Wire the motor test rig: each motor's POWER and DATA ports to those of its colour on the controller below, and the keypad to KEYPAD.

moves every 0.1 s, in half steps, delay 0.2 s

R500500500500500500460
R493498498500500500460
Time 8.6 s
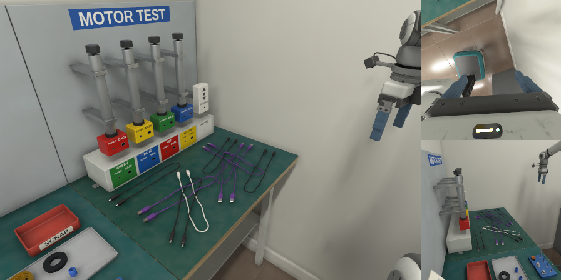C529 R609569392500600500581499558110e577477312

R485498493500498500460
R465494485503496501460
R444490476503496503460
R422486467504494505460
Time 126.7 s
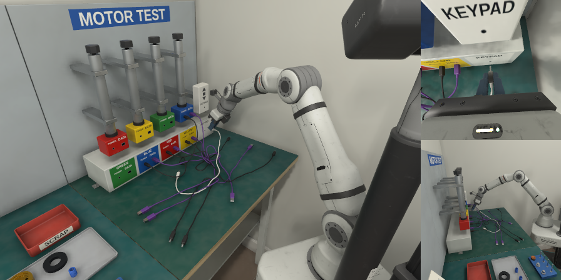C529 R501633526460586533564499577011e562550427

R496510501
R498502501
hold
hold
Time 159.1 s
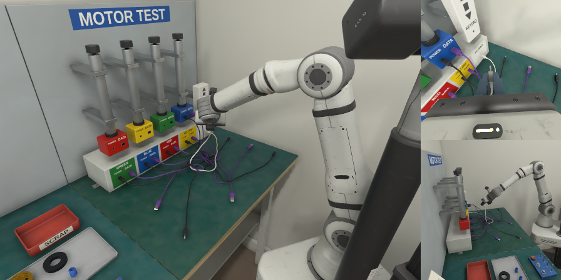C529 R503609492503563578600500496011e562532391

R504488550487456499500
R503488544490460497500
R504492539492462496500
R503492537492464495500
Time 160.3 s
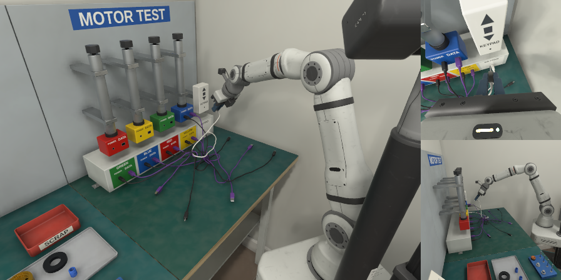C529 R505604516460577550577499563011e570536407

R499500503497498499500
R498500507497494497500
R498502511497494497500
R498500511499494498500
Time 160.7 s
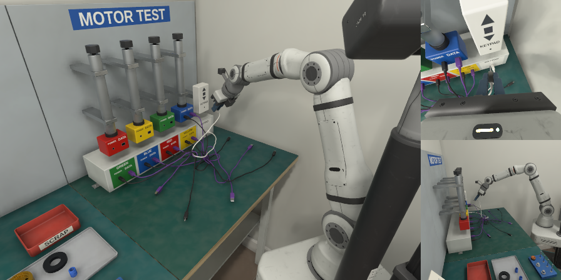C529 R505605516460578548577500564011e570536407

R497500510499494498500
R497502510497494497500
R495502510497492497500
R495500510497492499500
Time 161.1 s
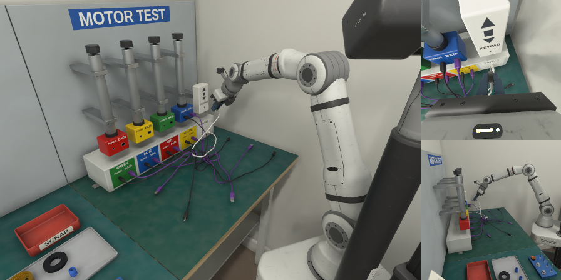C529 R505605518460579545574499567011e569537410

R497500510497494499500
R497502510499494496500
R495502510499494496500
R495502508
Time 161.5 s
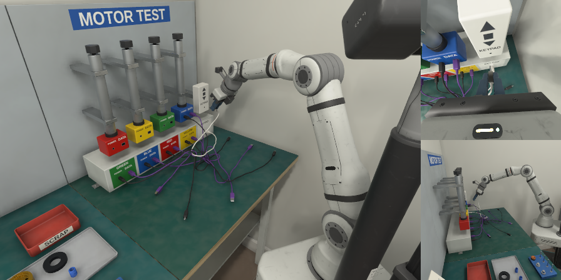C529 R504605520459581542571500571011e568539414

R495502508497496499500
R495502508497496499500
R495504510499496496500
R495504508499496496500
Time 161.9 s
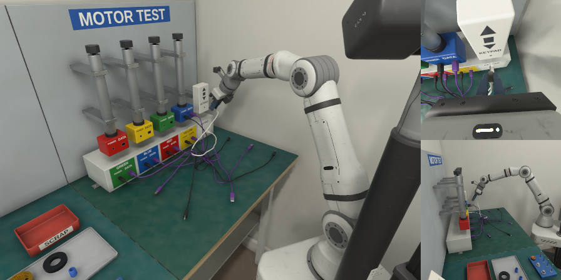C529 R503606522459582539568499573011e567541417

R495502508499496498500
R495502508497496499500
R495504508497496499500
R493502509499496496500
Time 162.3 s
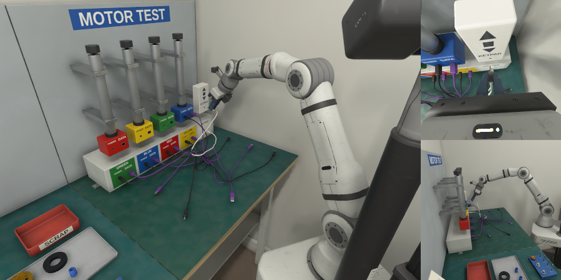C529 R501607524459583537566499575011e565543419

R495502508499496496500
R495502508
R498502505498498501500
hold
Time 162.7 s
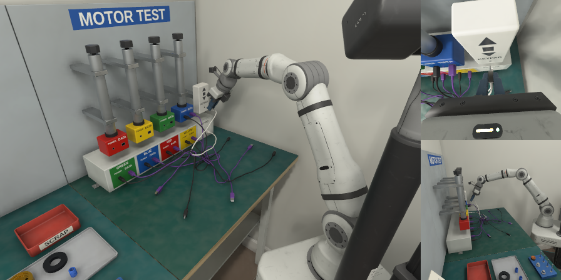C529 R500608526460585534564499577011e564546423

hold
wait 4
R499500503
R495498504
R492498507499500498500
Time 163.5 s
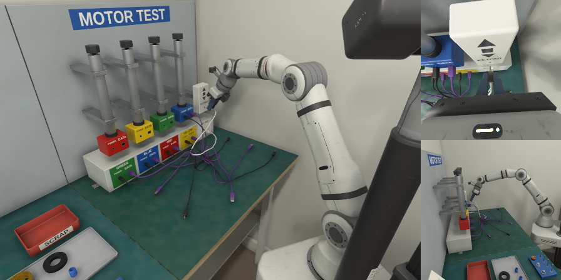C529 R500608526459585534563500577011e564547424

R490498508
R490500508
R490500508
R490500508
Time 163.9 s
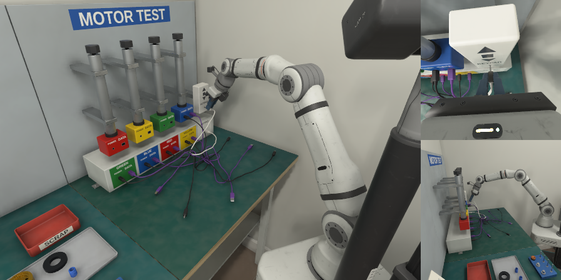C529 R498608528460586533563499577011e562548425

R490502508
R488502509
R488502509
R487502511
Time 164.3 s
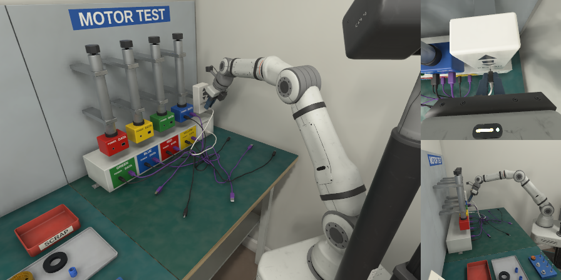C529 R497607529460586533563499577011e561550427

R483502513
R485502512
hold
R488502509503500503500
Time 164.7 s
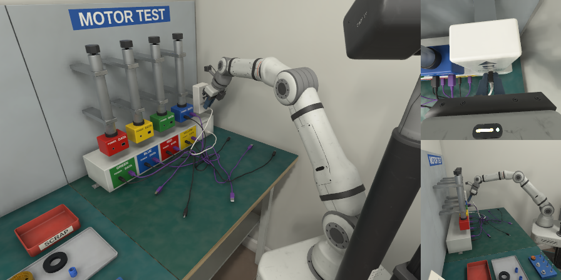C529 R496607530461586533563499577011e560552428

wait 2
R495502504
R500502500
R501502497
hold
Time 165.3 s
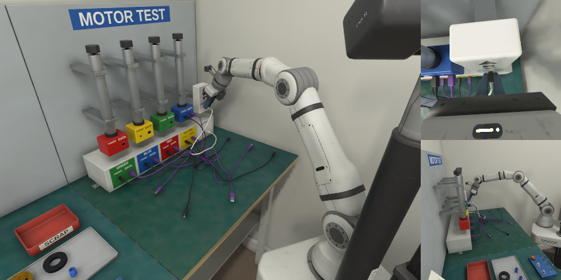C529 R496607530461586533563499577011e560552428

hold
R501500497499500498519
hold
R502500499
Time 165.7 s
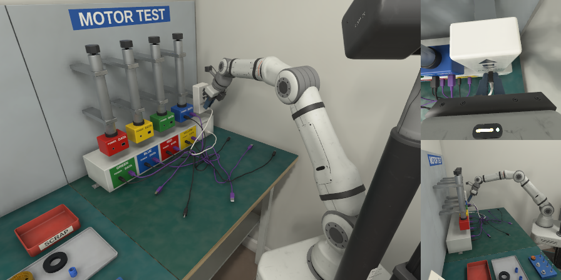C529 R496607530460585534563499577011e561551427

hold
R502498499
R505490496
R509480490
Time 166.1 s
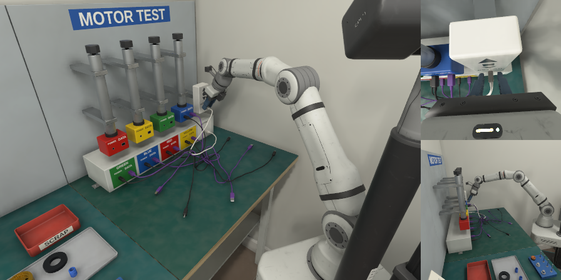C529 R496608530460585534563499577030e561551427

R519464476501498502500
R523456459501494502500
R515466437500484500500
R496488416499470498500
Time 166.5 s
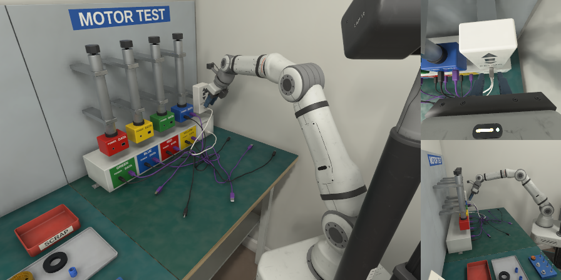C529 R499602527459585534563499578030e562548424

R476510402499456498500
R465524396499446498500
R460532393497442499500
R457534392498442501500
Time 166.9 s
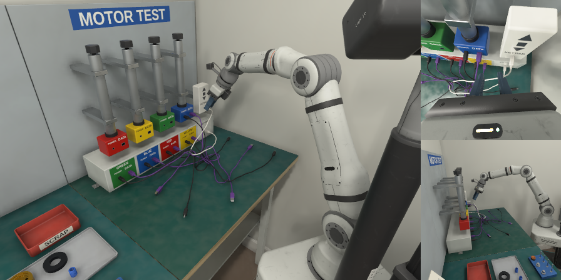C529 R497601509453585523542498591030e567540414

R461532391498442501500
R461532391499440498500
R462532393499440498500
R462534393499440498500
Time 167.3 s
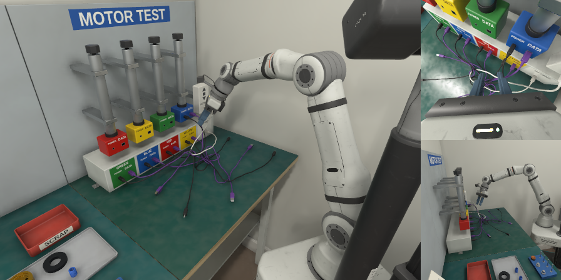C529 R488608486448586502501499600030e566537408

R464534392499442498500
R463534394500442500500
R458536400500442500500
R451538409499442498500
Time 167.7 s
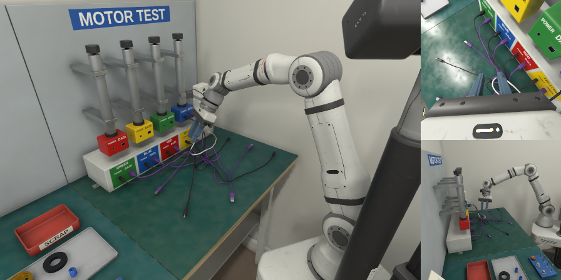C529 R481614466452586483464499593030e562537405

R438542419499442498500
R428544429500444500500
R427546436500446500500
R431546441500448500500
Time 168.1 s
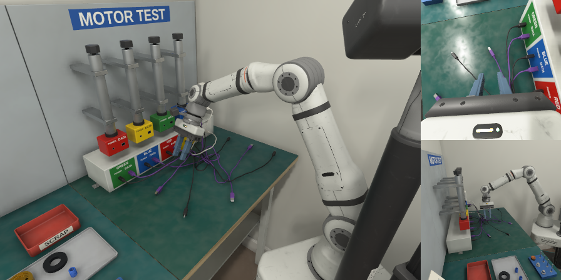C529 R471623446465587465428499570030e553540405

R444550453500458500500
R460550468500472500500
R481540484500486500500
R493526494
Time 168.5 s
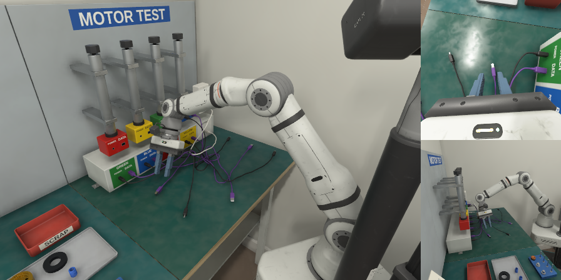C529 R455634433481587454407499537030e538550408

R500512500
R502504499500500500500
hold
hold
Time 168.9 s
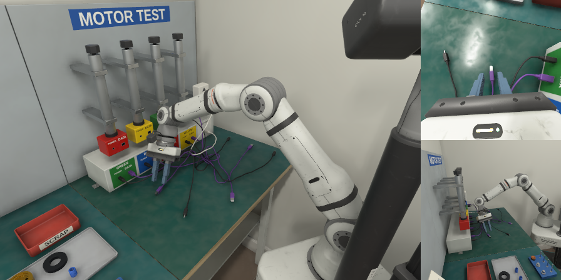C529 R454639432483587454406499533030e534554408

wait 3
R499516498
R500530496502502499500
R506532493
R512520491502502499500
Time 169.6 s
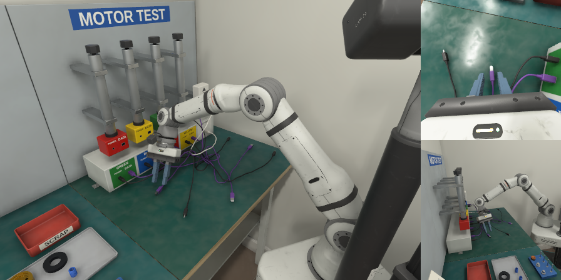C529 R454641432483587454406499533030e533554409

R516508492
R520500490
R522498492
R521496492
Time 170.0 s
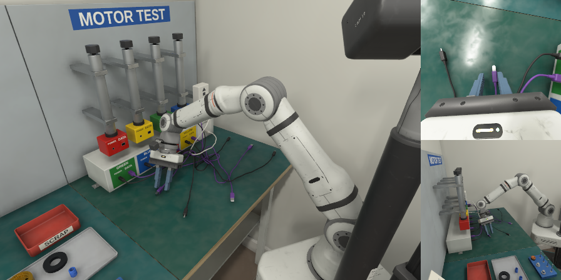C529 R456645430483588455406499534030e534553408

R511488496
R502478499
R488472507
R478474508
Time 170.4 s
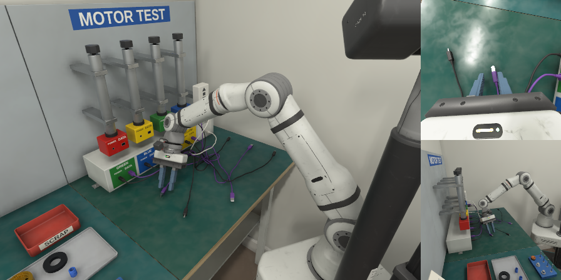C529 R460644429483588455406499534030e537550407

R483486506
R493494503
R500498500
hold
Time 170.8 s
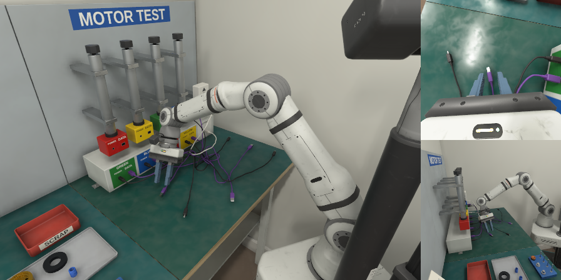C529 R456639430483588455406500534030e536551407

hold
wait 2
R502508499494494502500
R503518497489486504500
R506530498487484505500
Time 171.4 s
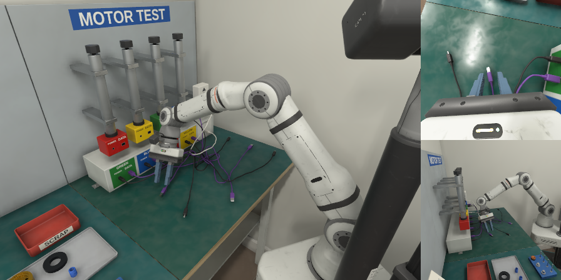C529 R456639430483588455406500534030e536551407

R506534498489486504500
R504530499494490502500
R499522498
R499510498
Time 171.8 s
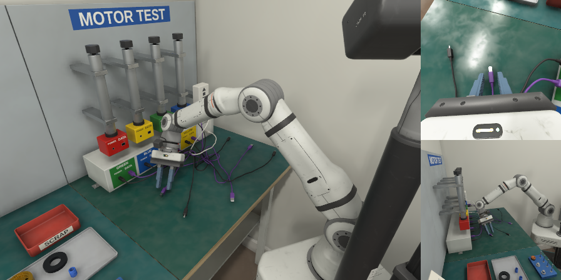C529 R458645430486583446403499524030e533556411

hold
R500500500
R500500500500500500470
hold
hold
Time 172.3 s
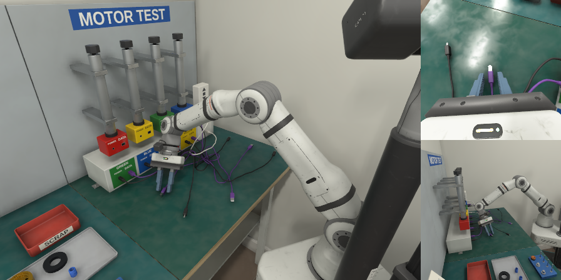C529 R457648429486583446403499523030e532557412

hold
hold
hold
hold
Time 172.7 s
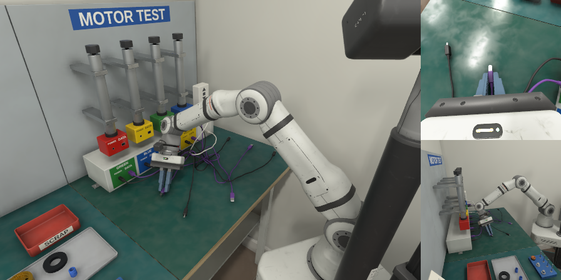C529 R457648430486583446403499523011e532557412

hold
R500486500
R500468500
R501442502500502500500
R501426504500506500500
R503428514501520502500
R507442523503534503500
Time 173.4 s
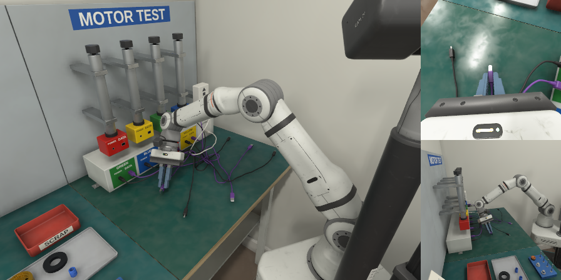C529 R457641430486583446403499523011e533555410

R511460534504550505500
R512472543507560506500
R513478546507564506500
R514478548508566505500
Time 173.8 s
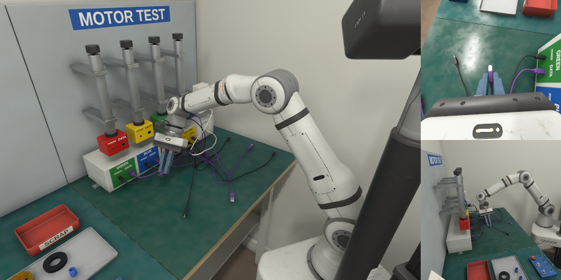C529 R458630433476583450408497540011e542547407

R516478549508566504500
R516478549510564503500
R517478551509564501500
R519478551509564501500
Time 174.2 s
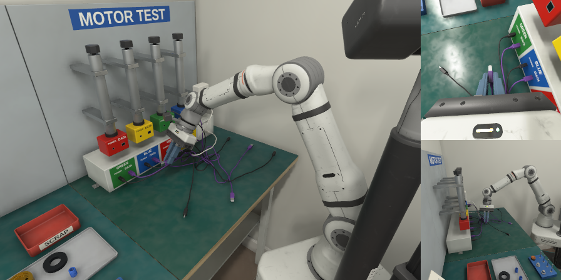C529 R461624444451584475442490581011e553539401

R521478550511566500500
R523478549510566498500
R523478549509564496500
R525478550507564497500
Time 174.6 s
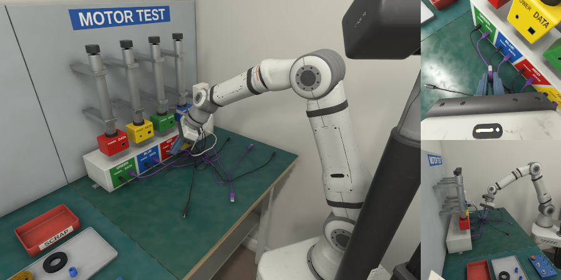C529 R465620454445584501479485597011e561534395

R526478548507566495500
R526478548509566495500
R524480547514558491500
R522484541520548486500
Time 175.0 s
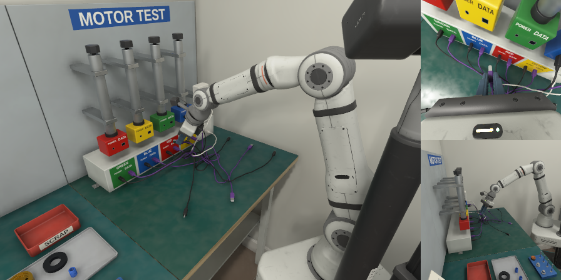C529 R470616464454584530524479595011e563532391

R513486534532532477500
R504490528542516469500
R496490525549504465500
R495490521552498461500
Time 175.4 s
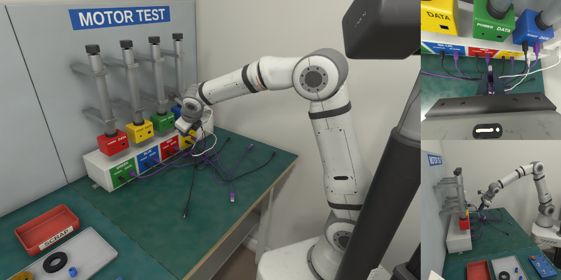C529 R475612474480580557556462574011e558533390

R492488520554498461500
R491488521554498461500
R490486519554498461500
R489484517554496463500
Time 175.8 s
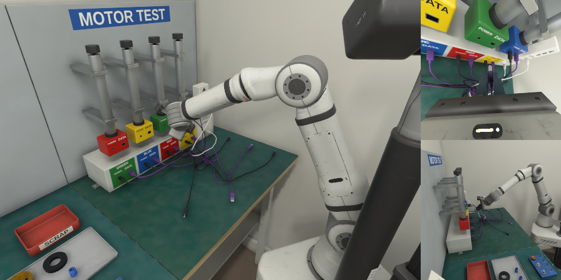C529 R474610478500557582541425552011e548537390

R487484516554496463500
R487488516551498466500
R481496518539498473500
R477504519525498482500
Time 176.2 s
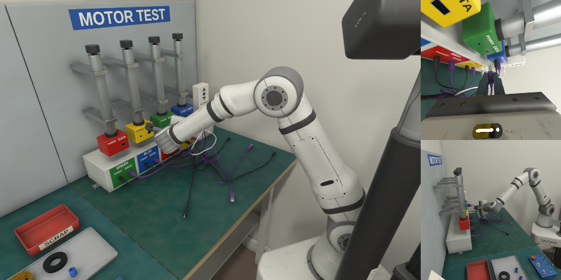C529 R471606482509520598517403519011e537544392

R481508518514500491500
R485510512
R492506507
hold
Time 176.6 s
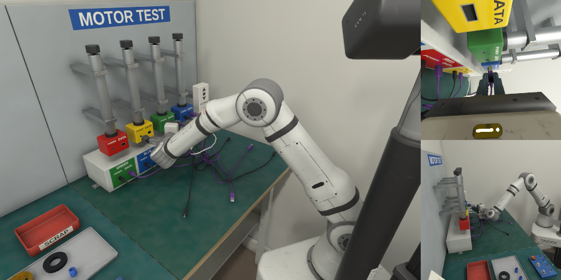C529 R467607486510498600502400498011e529552396

hold
hold
hold
hold
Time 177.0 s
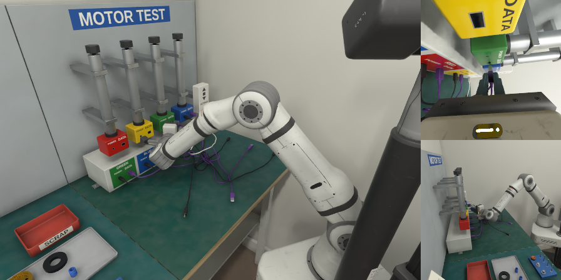C529 R466608486510498600502400498011e528553397

hold
R498498501
R495498504
R492500507
R490500508
R490500508
R492500507
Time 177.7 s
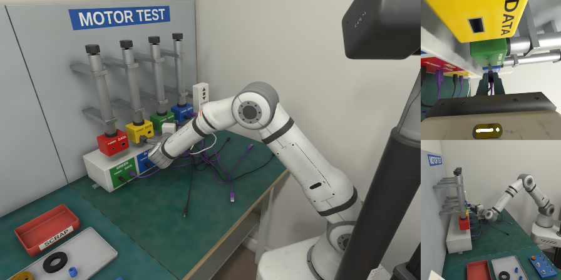C529 R465607487510498600502400498011e527554397

R491498510
R490496512
R491496510
R490496512
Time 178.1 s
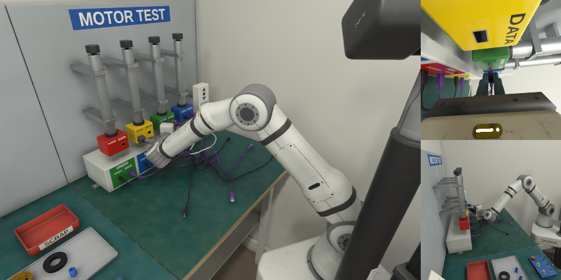C529 R463608489510499600502400499011e526555398

R488496513
R488496513
hold
hold
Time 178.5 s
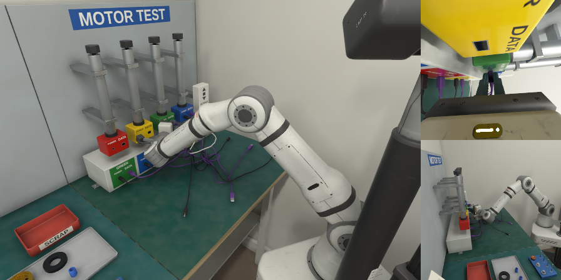C529 R462608490511499599502400499011e525556399

R498496505
R503496501
R504496500
hold
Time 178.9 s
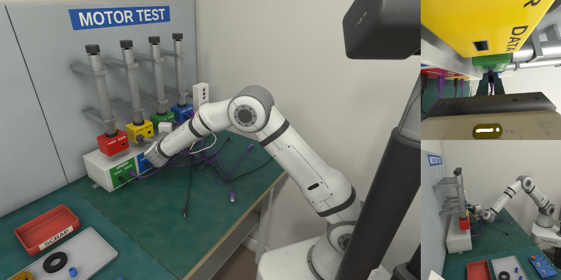C529 R462608490511499599502400499011e525556398

hold
R502498499500500500500
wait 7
R500498500500500500519
hold
hold
